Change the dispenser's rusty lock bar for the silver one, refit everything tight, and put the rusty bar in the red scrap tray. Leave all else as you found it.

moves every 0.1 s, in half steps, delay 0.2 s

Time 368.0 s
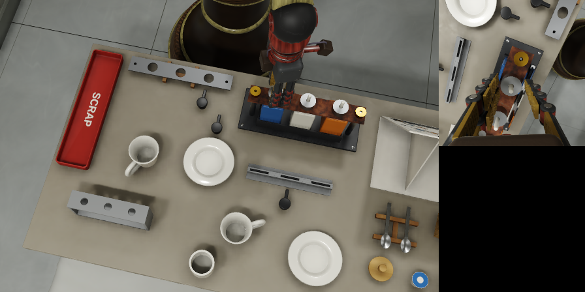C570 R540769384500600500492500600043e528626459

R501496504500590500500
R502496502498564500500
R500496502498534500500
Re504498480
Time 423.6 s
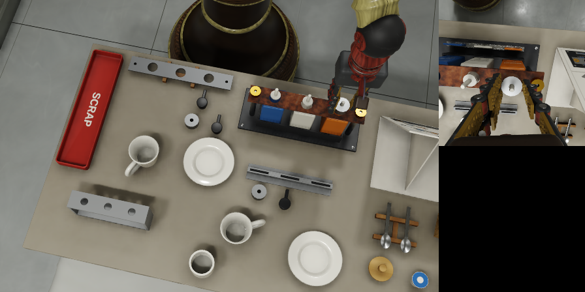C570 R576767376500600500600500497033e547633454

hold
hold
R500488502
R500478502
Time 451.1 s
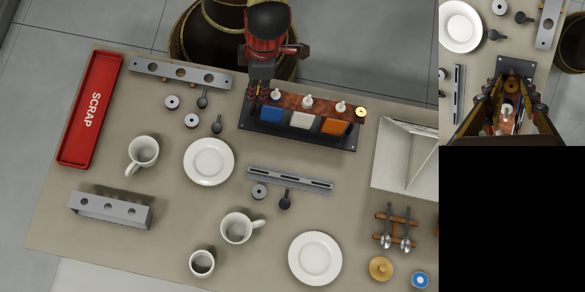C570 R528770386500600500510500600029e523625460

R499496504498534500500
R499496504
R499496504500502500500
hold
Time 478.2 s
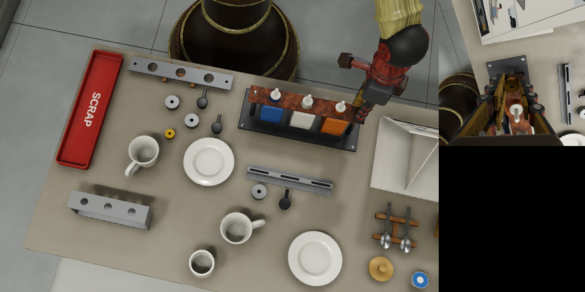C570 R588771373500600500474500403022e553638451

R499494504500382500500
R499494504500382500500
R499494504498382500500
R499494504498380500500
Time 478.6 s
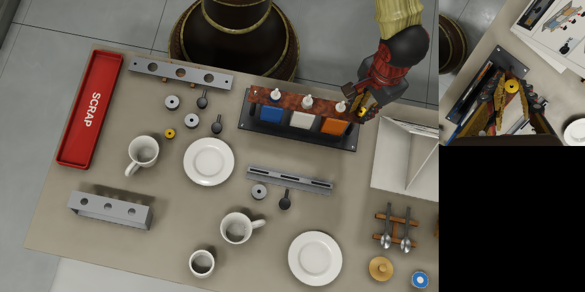C570 R588771373500600500565500424022e553638451

R499496504500384500500
R499496504500408500500
R499494504500436500510
R499496504500466500507
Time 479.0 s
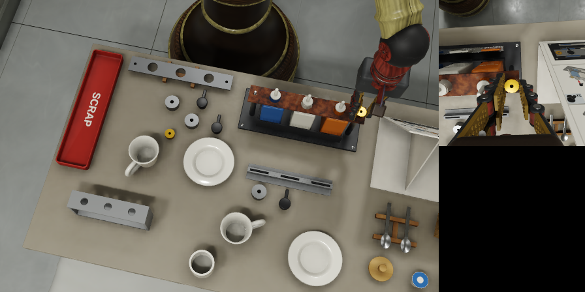C570 R588771373500600500599500487022e553638451

R499496504500486500500
hold
hold
R500496502
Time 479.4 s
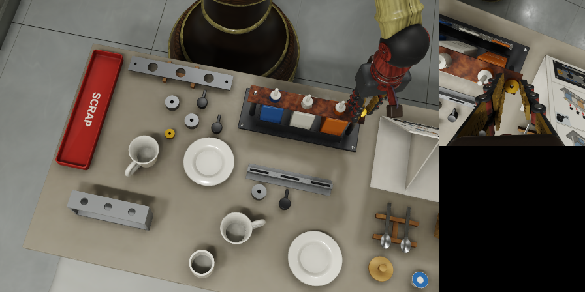C570 R588771373500600500598500518028e553638451

R500496502500506500500
R500496502500532500500
R500496502500562500500
R499496504500590500500
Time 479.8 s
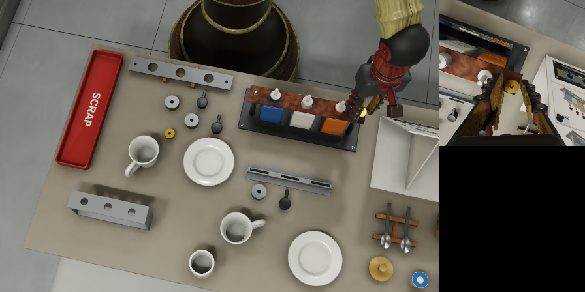C570 R588771373500600500599500514029e553638451

R499494504500608500500
R500496502500618500500
R500496502500618500500
R500498502500618500500
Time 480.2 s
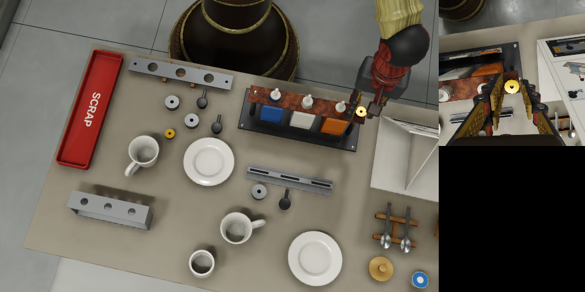C570 R588771373500600500591500459029e553638451

R498496502500618500500
R497496504500620500500
R497496504500620500500
R499496504500618500500
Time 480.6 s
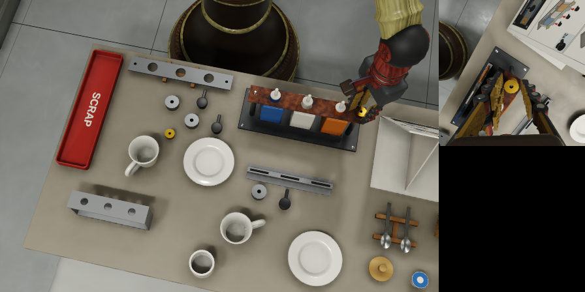C570 R588771373500600500529500404029e553639451

R499496504500618500500
R499496504500618500500
R499496504500618500500
R499496504500618500500
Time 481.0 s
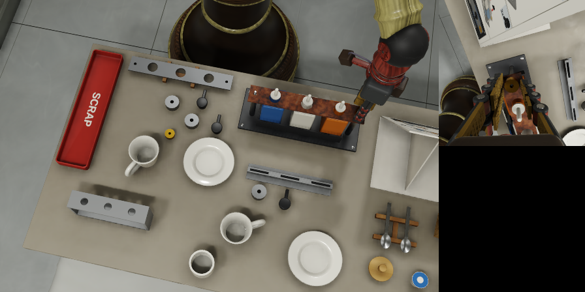C570 R588771373500600500447500415029e552638451

R499496504500618500500
R499496504500620500500
R499496504500620500500
R499496504500618500500
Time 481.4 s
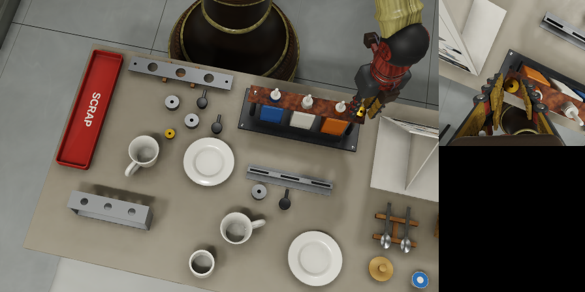C570 R587771373500600500401500483029e553638451

R499496504500618498500
R499496504500618498500
R500496502500618500500
R500496502500618500500
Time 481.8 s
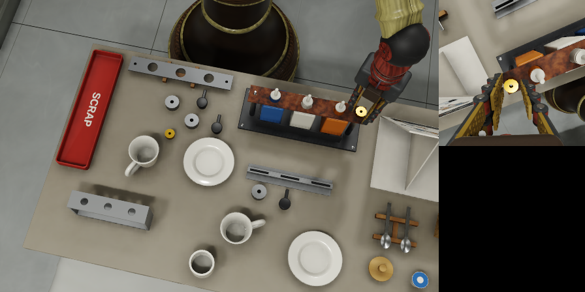C570 R588770373500600500423500563029e553638451

R501496504500614500500
R499496504500594500500
R499496504500566500488
R500496502498534500500
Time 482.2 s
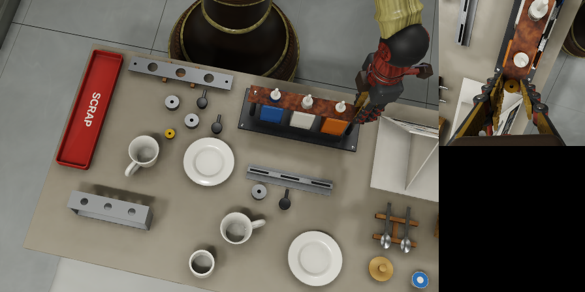C570 R588770373500600500496500600029e552638451

hold
R499496504500502500500
hold
hold
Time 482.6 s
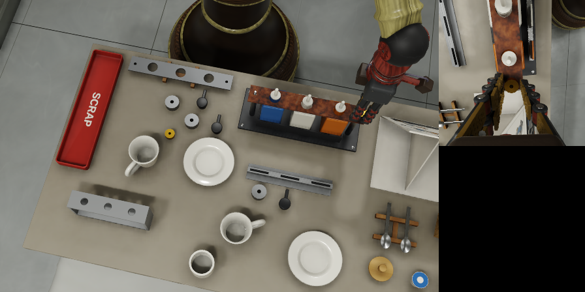C570 R588770373500600500526500597023e552638451

hold
hold
hold
hold
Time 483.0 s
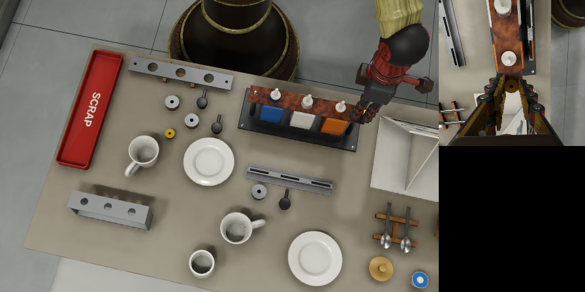C570 R588770373500600500527500596022e552638451

R499496504500468500500
R500496502500434500500
R500496502500408500500
R500496502500392500500
R500496502500384500500
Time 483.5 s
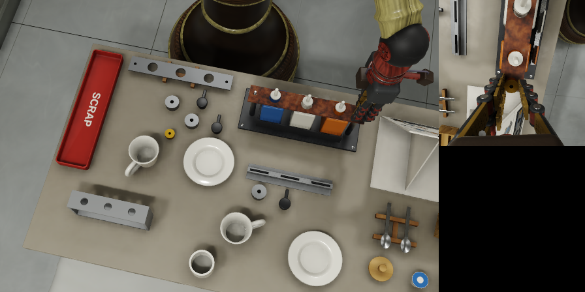C570 R588770373500600500487500599022e552639451

R500496502498382500500
R500496502498382500500
R500496502500380500500
R500496502500380500500
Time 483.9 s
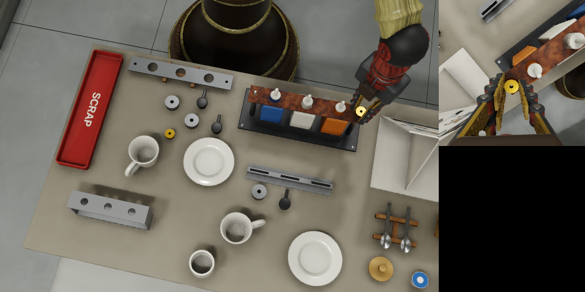C570 R587770373500600500418500557022e552639451

R500496502500382500500
R499496504500382500500
R501496504500382500500
R501496504500380500500
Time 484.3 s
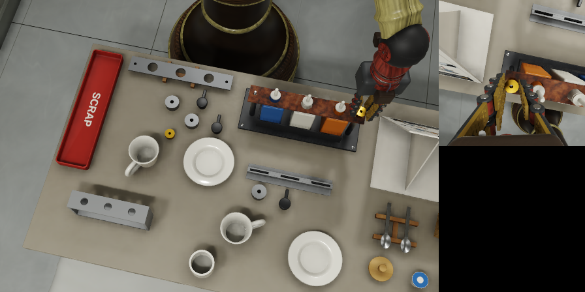C570 R587770373500600500401500486022e552639451

R501496504500380500500
R499496504500382500500
R499496504498382500500
R499496504498382500500
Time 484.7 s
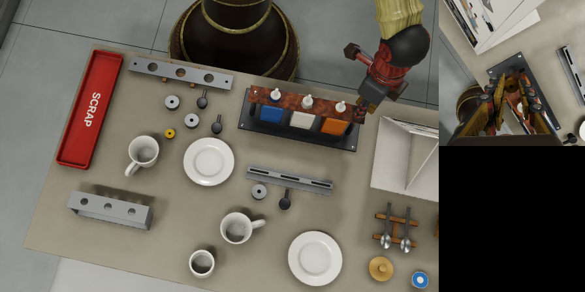C570 R588770373500600500455500411022e553639451

R499496504500380500500
R499496504500380502500
R499496504500382502500
R499496504500382500500
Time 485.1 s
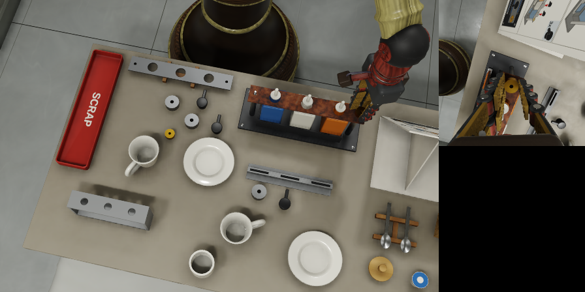C570 R588770373500600500528500404022e552639451

R499496504500382500500
R499496504500382500500
R499496504500386500500
R499496504500406500500
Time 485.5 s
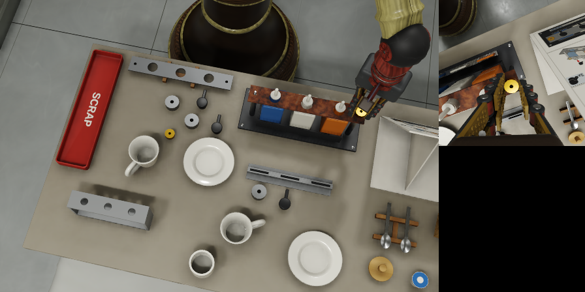C570 R588770373500600500590500457022e553639451

R499496504498434500510
R499496504498464500507
hold
Re510502482
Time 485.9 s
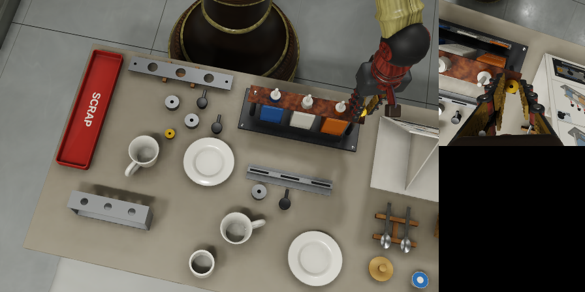C570 R588770373500600500599500517022e552638452

hold
Re510502482
R500496502500506500500
R500496502500532500500
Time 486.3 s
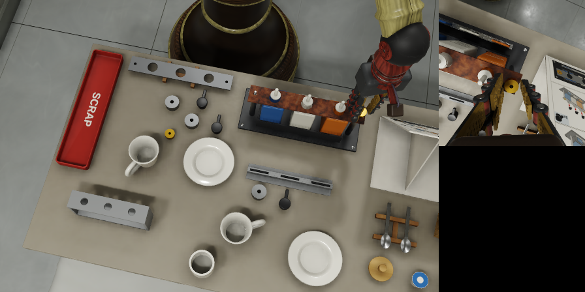C570 R588770373500600500598500518029e553638451

R500496502500562500500
R500496502500590500500
R500496502500608500500
R500496502500616500500
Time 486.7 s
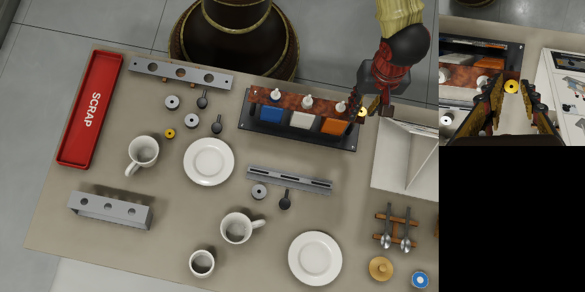C570 R588770373500600500599500488029e553638451

R497496504500618500500
R497496504500618500500
R499496504500620500500
R500496502500620500500
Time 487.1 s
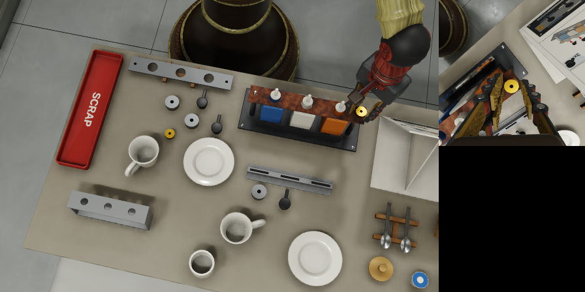C570 R588770373500600500549500413029e553638451

R500496502500618500500
R497498504500618500500
R497496504500618500500
R497496504500618500500
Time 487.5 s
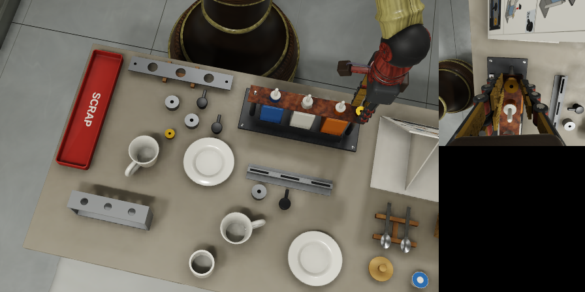C570 R588770373500600500477500403029e553639451

R499496504500618500500
R499496504500620500500
R499496504500620500500
R499496504500618500500
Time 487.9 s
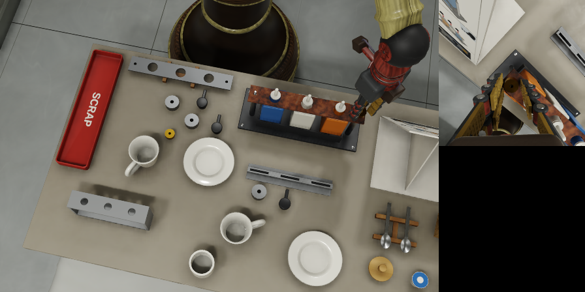C570 R587770373500600500412500453029e552639451

R499496504500618500500
R499496504498618500500
R499496504498618500500
R501496504500618500500
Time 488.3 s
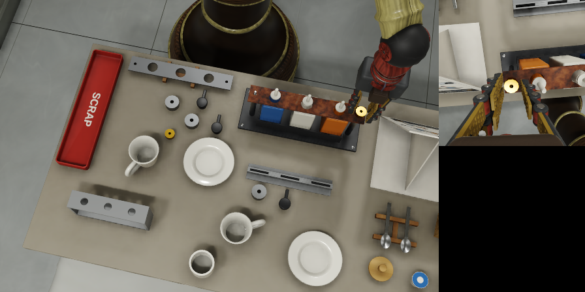C570 R587770373500600500407500536029e553639451

R502496502500618500500
R502496502500618500500
R499496504500614500500
R499496504498594500500
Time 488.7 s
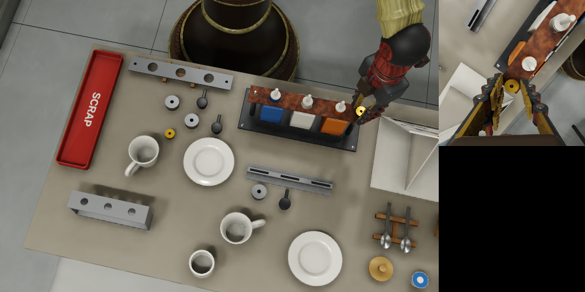C570 R588770373500600500465500594029e553639451

R499496504498566500487
R499496504500534500500
R500496502500512500500
hold
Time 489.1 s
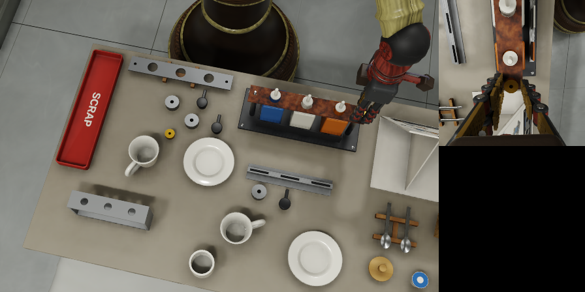C570 R588770373500600500526500597029e553638451

hold
hold
Re505498487
hold
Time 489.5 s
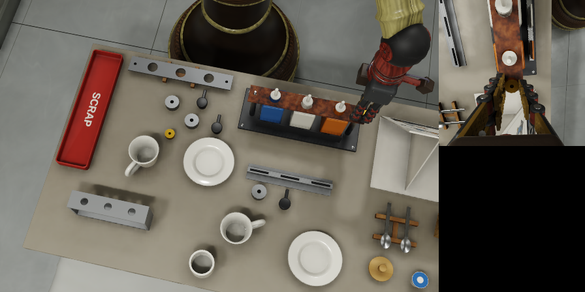C570 R588770373500600500526500596023e553639451

hold
hold
R499496504500470500500
R499496504500436500500
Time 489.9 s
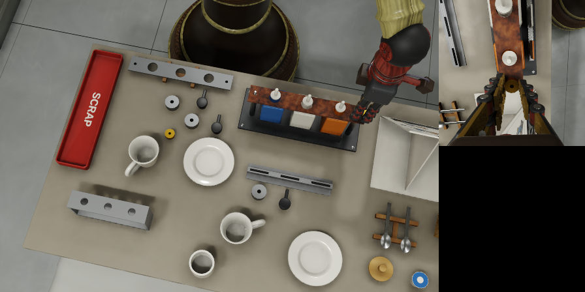C570 R588770373500600500526500596022e553638451

R499496504500406500500
R499496504500390500500
R499496504500382500500
R499496504500382500500
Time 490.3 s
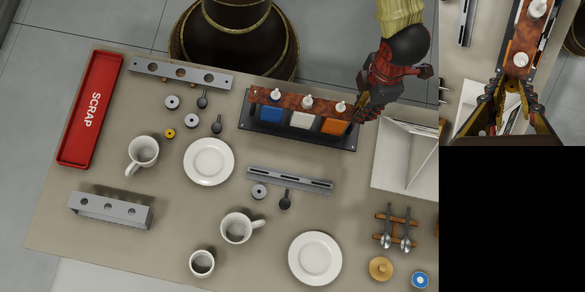C570 R588770373500600500467500594022e553638451

R499496504500382500500
R499494504500382500500
R499496504500382500500
R499496504500382500500
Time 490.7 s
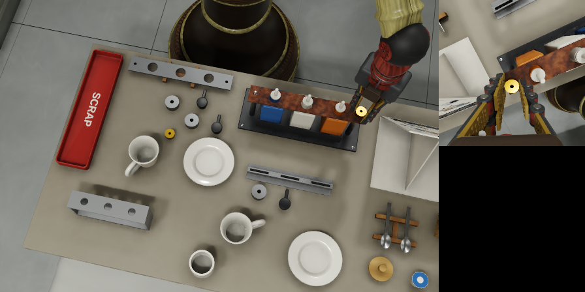C570 R588770373500600500412500548022e553638451

R499496504500380500500
R499496504500380502500
R499496504500382502500
R499494504500382500500
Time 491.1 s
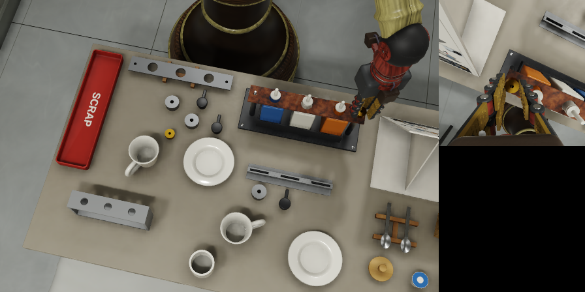C570 R588770373500600500406500465022e553638451

R499496504500382500500
R499496504500380502500
R499496504500380502500
R499496504500382500500
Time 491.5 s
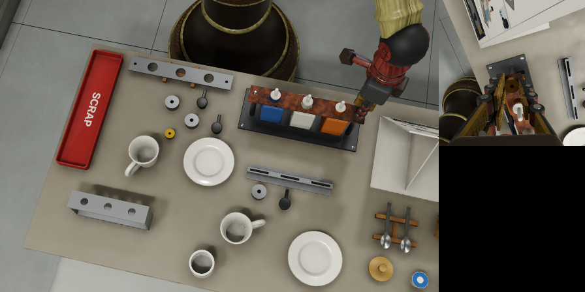C570 R588770373500600500464500407022e552638451

R499494504500382500500
R499494504500382500500
R499496504500380500500
R499496504500380500500
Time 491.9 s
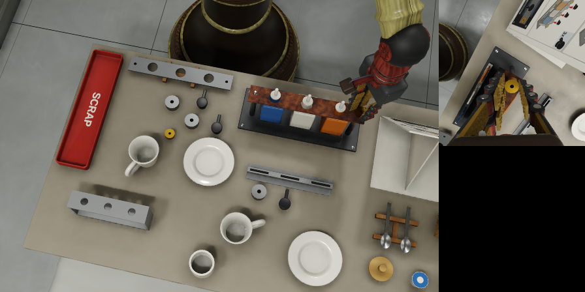C570 R588770373500600500547500412022e553638451

R499496504500382500500
R499496504500386500500
R499496504500408500500
R499496504500434500510
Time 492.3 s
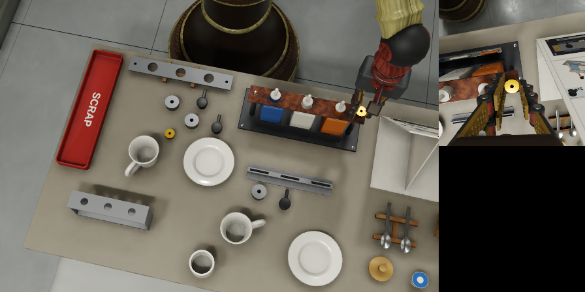C570 R588770373500600500597500477022e553638451

R499496504500466500507
R499496504500488500500
hold
hold
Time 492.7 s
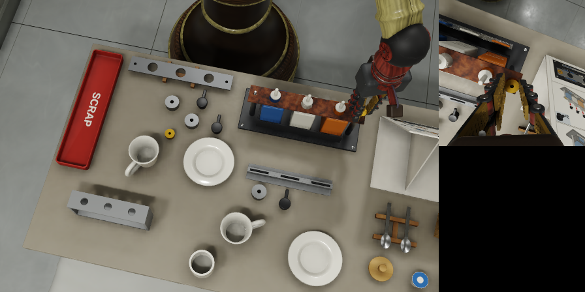C570 R588770373500600500599500517023e553638451

hold
R500496502498506500500
R500494502498530500500
R502494502500560500500
